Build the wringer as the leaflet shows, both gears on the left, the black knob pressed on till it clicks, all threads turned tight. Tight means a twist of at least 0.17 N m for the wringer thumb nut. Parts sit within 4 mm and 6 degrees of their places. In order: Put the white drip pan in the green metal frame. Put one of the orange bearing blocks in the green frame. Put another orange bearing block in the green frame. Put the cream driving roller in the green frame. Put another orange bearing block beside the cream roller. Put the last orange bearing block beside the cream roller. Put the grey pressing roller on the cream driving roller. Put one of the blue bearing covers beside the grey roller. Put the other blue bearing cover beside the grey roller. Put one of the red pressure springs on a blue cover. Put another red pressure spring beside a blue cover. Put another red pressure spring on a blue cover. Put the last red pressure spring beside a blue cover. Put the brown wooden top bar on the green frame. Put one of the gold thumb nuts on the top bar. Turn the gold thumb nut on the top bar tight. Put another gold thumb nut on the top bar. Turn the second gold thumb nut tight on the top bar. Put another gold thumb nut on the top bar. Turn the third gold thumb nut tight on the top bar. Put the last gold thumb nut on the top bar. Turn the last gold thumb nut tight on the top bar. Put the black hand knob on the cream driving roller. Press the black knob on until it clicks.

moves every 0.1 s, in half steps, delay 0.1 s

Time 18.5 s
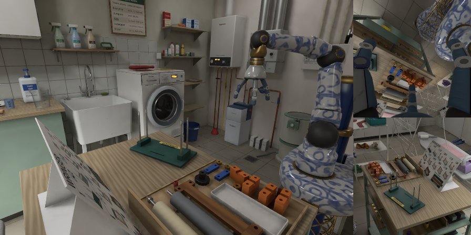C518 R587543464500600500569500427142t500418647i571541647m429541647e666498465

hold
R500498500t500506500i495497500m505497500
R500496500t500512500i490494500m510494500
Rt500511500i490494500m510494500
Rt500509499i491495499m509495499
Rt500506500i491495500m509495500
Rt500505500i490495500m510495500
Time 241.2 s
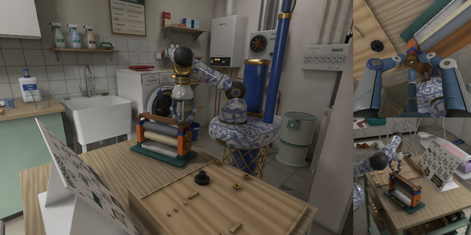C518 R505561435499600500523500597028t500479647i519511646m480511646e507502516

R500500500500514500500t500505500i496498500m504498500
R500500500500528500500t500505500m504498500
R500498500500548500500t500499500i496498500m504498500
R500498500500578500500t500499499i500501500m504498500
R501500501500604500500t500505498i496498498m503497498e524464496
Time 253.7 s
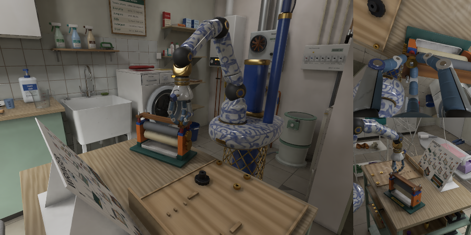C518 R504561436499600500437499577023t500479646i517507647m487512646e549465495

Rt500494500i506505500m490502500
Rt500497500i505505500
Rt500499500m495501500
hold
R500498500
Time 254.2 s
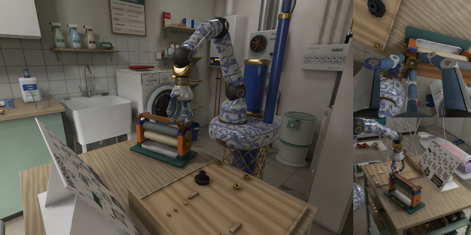C518 R504561436500600500437499578036t500474646i523513646m478514646e549465495

R500496500
R501486501500498500500
R506474500500492500500
R520470498500470500500
R537474492500444500500
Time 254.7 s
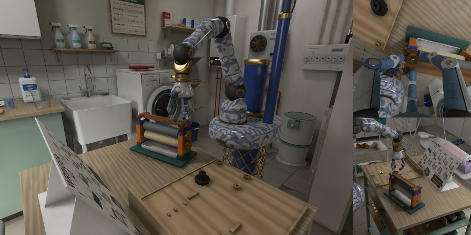C518 R506557435499600500429499571037t500474646i523513646m478514646e552464496

R551488490500422500500
R562502487500408500500
R568526487500400500500
R568552487501398499500e494502500
R567576486501396499500e469510494
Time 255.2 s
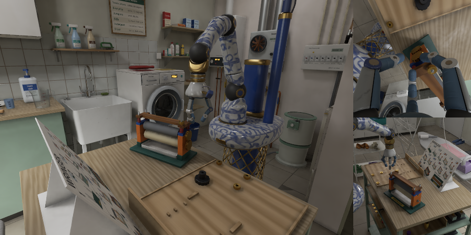C518 R523561432499600501400499494037t500474646i523513646m478514646e556462496

R567594486500398497500
R565600487499404499500
R561596488499410499500
R553582491499422499500
R544568491500436500500
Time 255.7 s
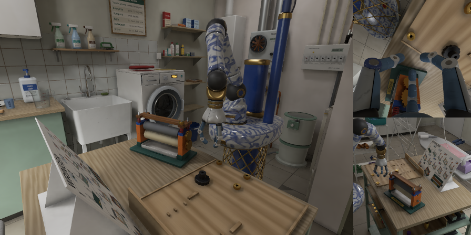C518 R539586428500600501440500420037t500474646i523513646m478514646e543469488

R534554492500450500500e467528468
R526540495499464499500e472524477
R513520499499480499500
hold
R500500500
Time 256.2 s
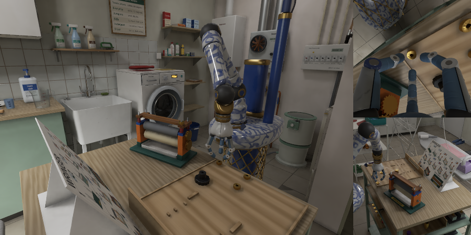C518 R545595427500600501466500406037t500474646i523513646m478514646e538474483

hold
R500500500
hold
R500506500
R499520501
R499528501
R500530500
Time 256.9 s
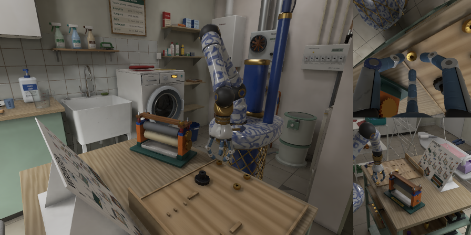C518 R544598427500600501465501406037t500474646i523513646m478514646e536476481

R501528501
R500522500
R499514501
R499506501
hold
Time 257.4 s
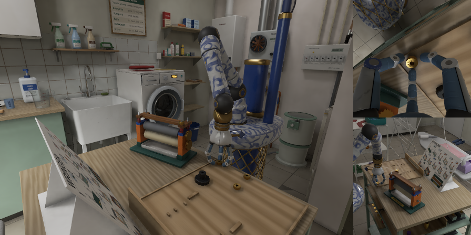C518 R544604427500600501465501406037t500474646i523513646m478514646e535478477

hold
Rt500504500i496498500m503498500
hold
hold
Rt500504500i496498500m503498500
Ri496498500m503498500
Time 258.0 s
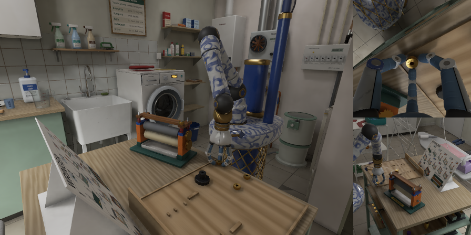C518 R544604427500600501465500406029t500478646i520511646m480512646e535478477

Rt500504500i496498500m503498500
Rt500504500i496498500m503498500
Rt500504500i501500500m503498500
Rt500499500i501500500m503498500
Rt500502499i496497498m502498499
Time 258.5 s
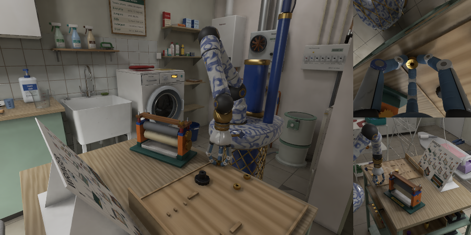C518 R544603427500600501465500406022t500482647i517510647m484510646e535478477

Rt500506498i490494496m506496497
Rt500507497i491495496
Rt500508497i491495496m507495496
Ri492494496m508495496
hold
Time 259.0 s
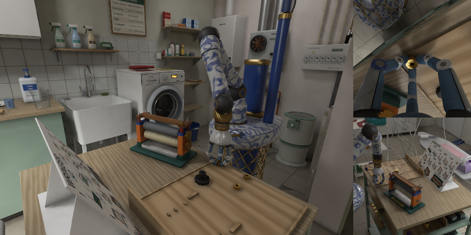C518 R544604427500600501465500406020t500483646i515509646m485509646e535478477

hold
R499482501500498503500
R496462504500494503500
R484448512500486500500
R470438518501476499500
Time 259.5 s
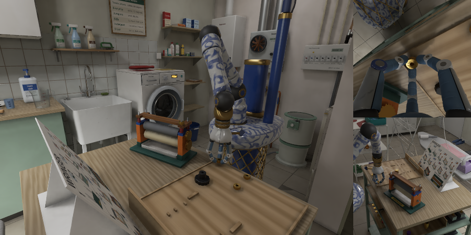C518 R544598428499600500468500405019t500483646i515509646m485509646e537474483

R460424522501468499500t500509496i490493495m509494495e504476574
R456412526500462500500t500510495i489493494m510493494e511474581
R450404532500458500500t500511495i488492494m511492494e521474582
R446398533501456499500e527478577
R446396533501456499500e527484571
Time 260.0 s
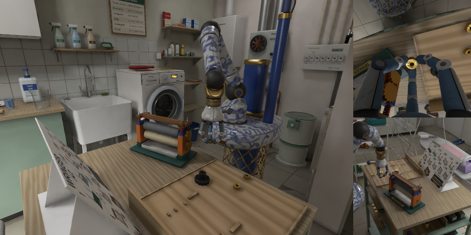C518 R532576435499600500501500400019t500483646i515509646m485509646e542467504

R444396534501454501500e517492567
R437404538501448501500e497504564
R427416545503440500500
R413448553501428499500
R400480560501418499500
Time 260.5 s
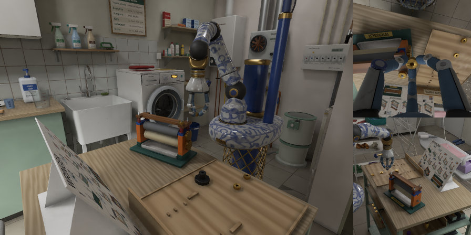C518 R515551446499600501548501412019t500483646i515509646m485509646e540470522

R391496563503414500500
R391500563501412501500
R393502564501412501500
R395502564501414501500
R398502562501418501500
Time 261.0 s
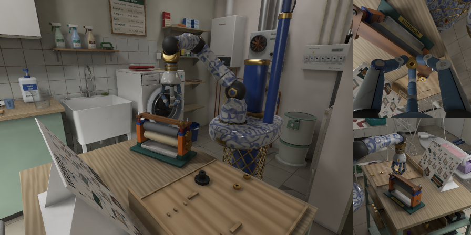C518 R488550463500600501596501473019t500483646i515509646m485509646e523487535

R404502556500422503500e460560525
R417508549503434503500i489491494m510491494e466552516
R430514542503444503500
R447518531501456501500
R461518523501468501500
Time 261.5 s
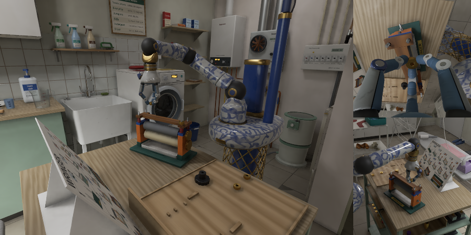C518 R466551476499600501594500534019t500483646i515508646m485508646e515499540

R477512511501482501500
Rt500509495i491493495m508493495
Rt500508497i493494497m506494497
Rt500508496
hold
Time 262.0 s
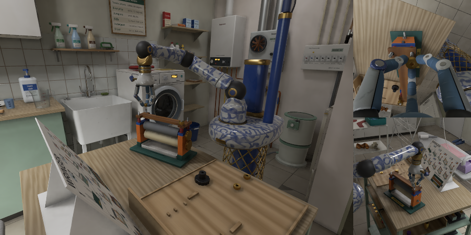C518 R462553479499600502589500545019t500482646i515508646m484508646e514501539

R499504501
R497508503
R497510503
R499510501500500497500
R500510500
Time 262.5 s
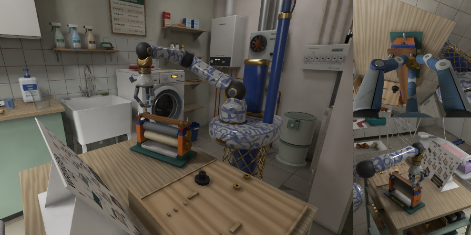C518 R462555479499600502590500545019t500482646i515508647m484508646e514502540

R499510499500500500500
R500510500
R500512500
R500512500i494493496m507495496
R500512500
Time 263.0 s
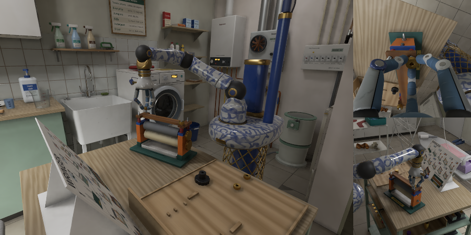C518 R461558479500600502590500545019t500482646i515508647m484508646e513503540

R500510500
R500508500
hold
Rt499509496i492493495m508493496
Rt499510495i490492494m509492495
Rt499511495i489492494m510491494
R500500500500510500500t499511495
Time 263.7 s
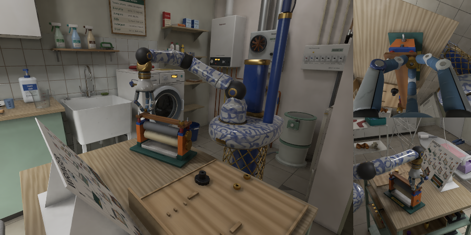C518 R461560479499600502589500545019t500483646i515508646m485508646e513503540

R501498499499530501500t499510496i492493496m508493496e504496501
R501498499499558501500t499510496
R501498499499590501500t499510496e510478493
R500500497500610500500t499511495i490493495m508492495
R499500499500618500500t499512494i488493493m509491494e513468485
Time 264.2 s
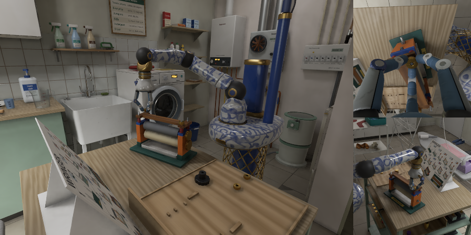C518 R462560479499600501600501494019t500482646i516507646m485509646e515499539

R500500500500620500500t499513493i486492492m511490493
R500500500500618500500t499514494i485491492m511489493e516470485
R499498499500618500500i486491492
R497498500499620501500t499513494e517470481
R499498501499620501500
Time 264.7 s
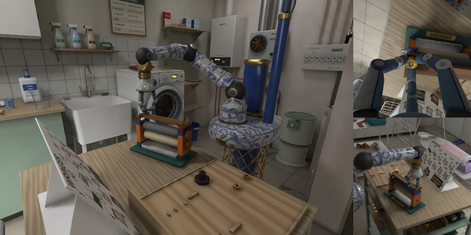C518 R461560479499600502540502408019t500482646i515508646m485508646e519490534

R499498501500618500500e516472479
R499498501500618500500
R499500501499620501500
R499498501499620501500e516476476
R500498503500618500500
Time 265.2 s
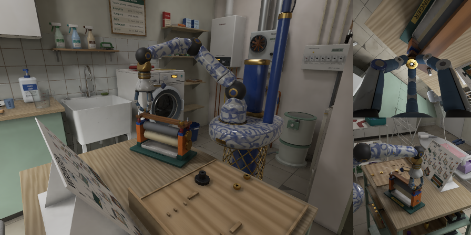C518 R461560479499600501436500424019t500483646i515508646m485508646e524483528

R500500503500618500500
R500498503499620501500e517478475
R500498503499618501500
R503498503500618500500
R501498501500618500500e515484475
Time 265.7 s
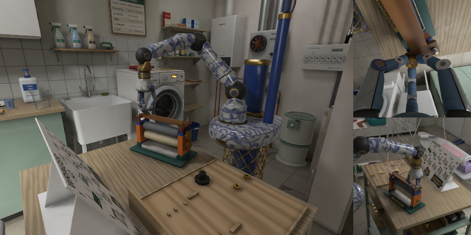C518 R461560479499600501403499523019t500482646i515508646m485508646e528477520

R501498501500620500500
R503498503499620501500
R503498500499620501500t499514493i487492493e513486476
R503498500500618500500
R503498500500618500500
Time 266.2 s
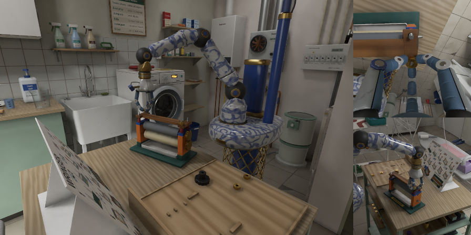C518 R461560479499600500477500597019t500482646i515508646m485508646e532474513

R503498500500620500500e510492476
R503498500500618500500
R501498499500604500500
R501498499500578500500
R501498499500546500500
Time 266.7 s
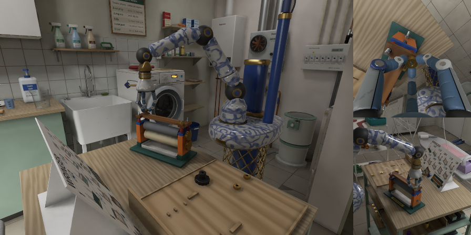C518 R462560479499600501571500570019t500482646i516508646m485508646e534472507

R501498499500520500500
hold
hold
R500498500500498500500t499511495i490494495m508492494
R500496500500494500500t500504499i497498499m503497499
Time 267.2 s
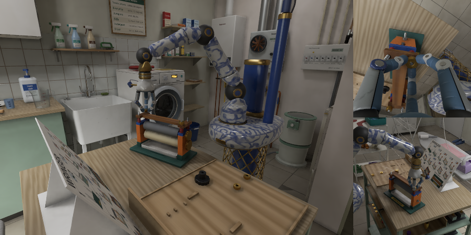C518 R462560479499600501581501559019t500482646i515508646m485508646e534472507

R500496500500484500500t500499500i501500500m499500500
R500496500500468500500t500499500i501500500m499501500e498502513
R501498501500434500500t500498499i501500499m499501499
R501498501500404500500t500498499i502501499m498501499
R500500500500392500500t500495500i505503500m496503500e491506522
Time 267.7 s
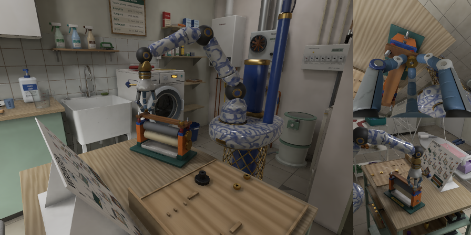C518 R462559479499600500553500585023t500479647i517509646m484509646e533472510

R499500501501390501500t500495500m495503501
R499500501501390501500t500497500i503503500
R500500500501388499500t500499500e488512525
R500500500501388499500
R499500501500388500500m499501500
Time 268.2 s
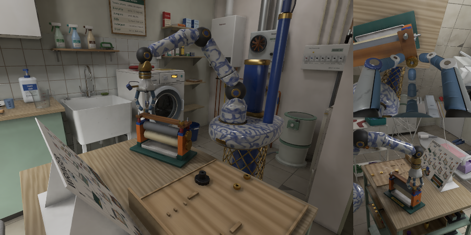C518 R462560479499600501454499589034t500475646i521512646m479512646e531475516

R500500500500390500500e485514528
R499500499501388499500
R497500500501388499500
R499500499500390500500e484518527
R500500500500390500500
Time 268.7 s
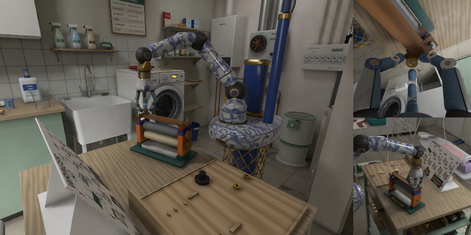C518 R461560479499600501400499506035t500475646i522512646m478513646e527479523

R500500500501388499500
R501500499501388499500e483524525
R501500499500388500500
R500500500500390500500
R501500499501390499500e481528524
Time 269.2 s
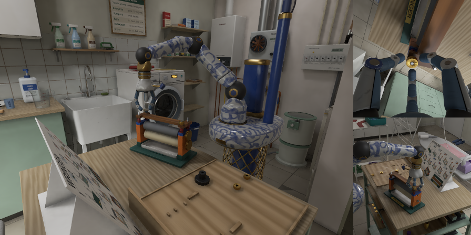C518 R461560479499600501444500417035t500475646i522512646m478513646e523484529

R500500497501388499500
R500500500501388499500
R503500500500388500500e483530522
R501500499500388500500
R500500500500390500500
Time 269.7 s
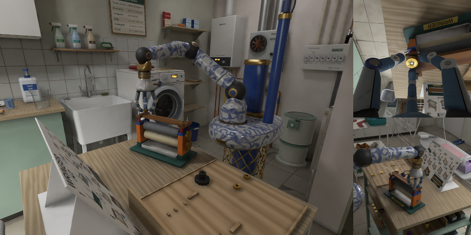C518 R462560479499600501543501410035t500475646i522513646m478513646e518492536

R500500500501390501500e484530518
R501500501501388501500
R501500501501388499500
R501500499501388499500e484532512
R500500500500388500500
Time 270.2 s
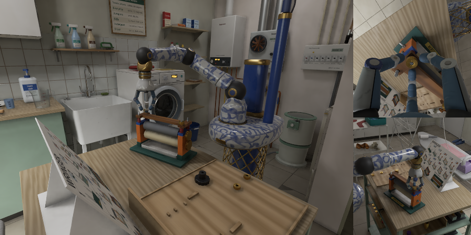C518 R462560479499600502600501492035t500475646i522513646m478513646e514500540

R500502503500390500500
R501500501500398500500e489530508
R501500499500434500500
R500500500500476500500
hold
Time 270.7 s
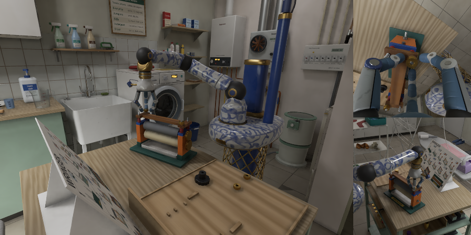C518 R462560479499600501575500566035t500475646i522513646m478513646e512506542

hold
R499500499t500502500i498499500m502499500
R499500499500502500500t500505500i497498500m504498500
R500500500500506500500i497498500
R500500500500514500500t500505500i496498500m504498500
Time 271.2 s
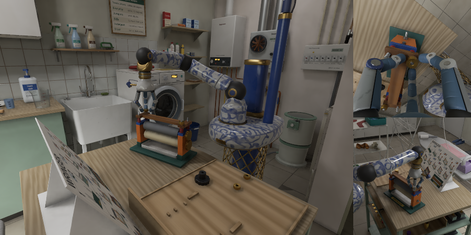C518 R462560479499600501576500565028t500479646i519511646m481511646e512506541

R500500500500528500500t500505500i496498500m504498500
R500500500500548500500m504498500
R500498500500578500500t500499500i496498500m504497500e507482493
R500498500500604500500t500501500i500499500m500499500
R500500500500616500500t500507497i494497497m505496497
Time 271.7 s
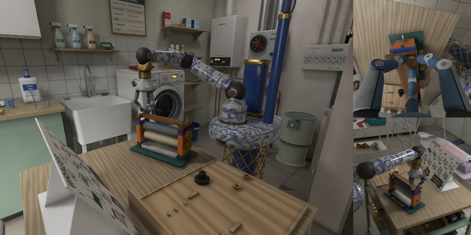C518 R461560479499600501599501513022t500480647i517509647m485509647e514501540

R500500500500618500500t500513495i488494494m511493494e513470488
R499498499500620500500t500515493i483492491m515490491
R499498499500618500500e513470485
R501498499500618500500t500512494
R499498499500618500500i484494491
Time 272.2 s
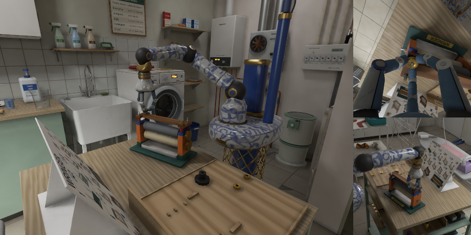C518 R461560479500600502556502417018t500483646i516507646m486509646e518493536

R499498499500620500500e516472479
R499498499499620501500
R499498499499618501500e517472478
R499498499500618500500
R497498500500620500500e515474475
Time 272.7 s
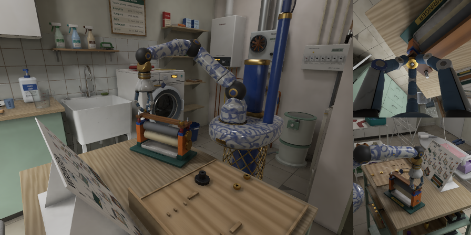C518 R461560479500600501451501413018t500483646i516507645m486509646e523485529

R499498501500620500500t500513494i484495493
R499498501500618500500e517478475
R499498501501618501500
R499498501501618501500e516480473
R499498501499620501500
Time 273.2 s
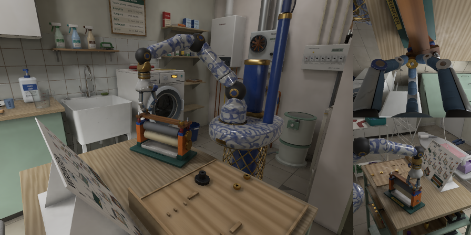C518 R461560479500600501400500504018t500483646i515508646m485509646e527479522

R500498503499618501500
R500498503500620500500i484496492m514490492e515484475
R500498503500620500500
R500498503500620500500
R501498501501618501500e512490478
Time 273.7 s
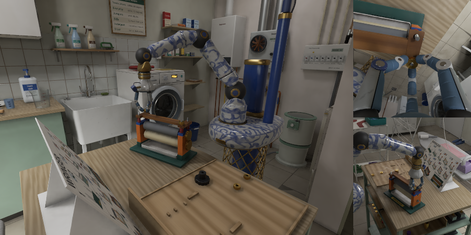C518 R461560479500600500459500591018t500483646i515508646m485509646e531475515

R501498501501618501500
R503498503500618500500
R503498500500618500500
R503498500500612500500e509494480
R503498500500600500500
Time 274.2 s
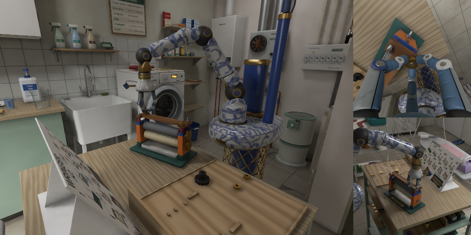C518 R461560479499600501562500579018t500483646i515508646m485509646e533473509

R503498500500562500500
hold
hold
hold
Rt500506497i492497496m508495496
R503498500500494500500t500499500i499500500m501500500
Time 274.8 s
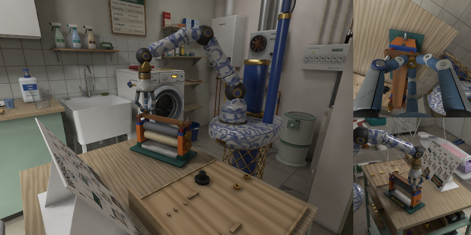C518 R461560479499600501581501559018t500483646i515508646m485509646e534472507

R503498500500482500500i501501500m499500500
R503498500501466499500t500499500i501501500m499501500
R501498501501434499500t500499500i502501500m498501500
R500500500500406500500t500498500i502501500m498502500e491504522
R500500500500392500500t500494499i505503500m495503500
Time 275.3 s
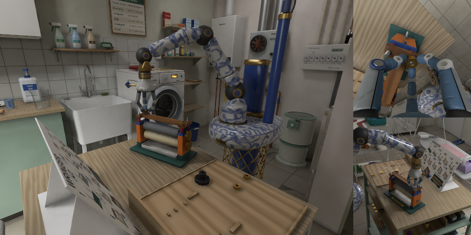C518 R462560479499600501553500585024t500480647i517510646m483509647e533473510

R499500501500390500500
R499500501500388500500t500497500
R500500503500388500500t500499500e488512528
R499500501501388499500m499501500
R499500501501388499500
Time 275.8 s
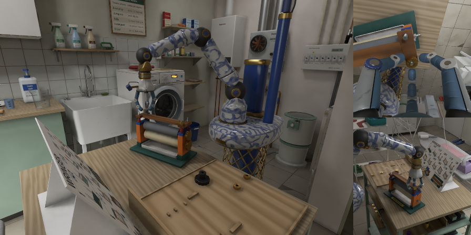C518 R461560480499600501446499584034t500475646i522512646m478512647e530475516

R499500499499388499500e487514527
R501500499499390499500
R500500500500390500500e485518528
R499500499500388500500
R499498499500388500500
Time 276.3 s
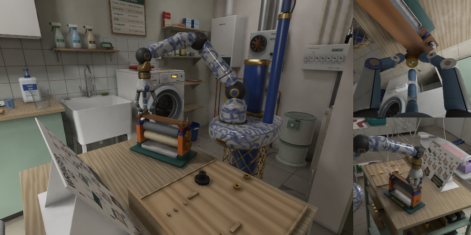C518 R461560479499600501400499507035t500475646i522513646m478513647e527479523

R500500500501388499500e483522525
R501500499501388499500
R499500499500390500500
R500500497500388500500e483526525
R501500499501388499500
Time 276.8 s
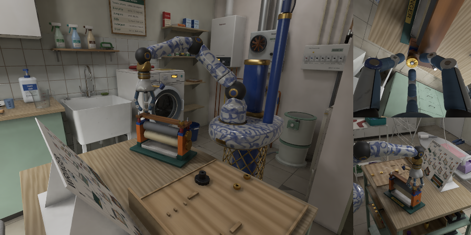C518 R461560479499600501444501417035t500475646i522513646m478513647e523485530

R500500500501390499500
R501500499500390500500e484528524
R501500499500388500500
R501500501500388500500
R500500500500388500500e483532519
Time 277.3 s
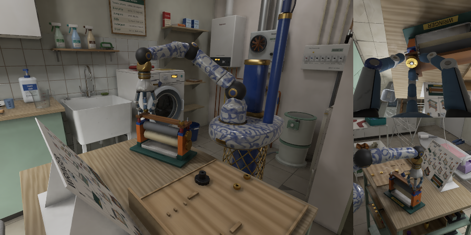C518 R461560479499600502543502410035t500474646i522513646m478513647e518492535

R501500499501388499500
R500502500501388499500
R503500500500388500500e486532517
R501500501500388500500
R500500503500390500500
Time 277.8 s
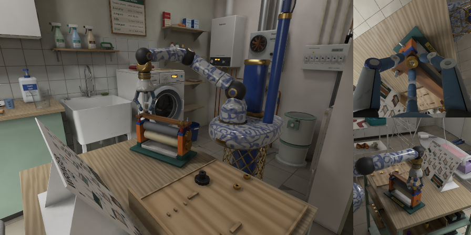C518 R462560479499600502600501491035t500474646i522513646m478513647e514501540

R500500500500388500500e487530510
R501500501500396500500
R500500500500434500500
hold
hold
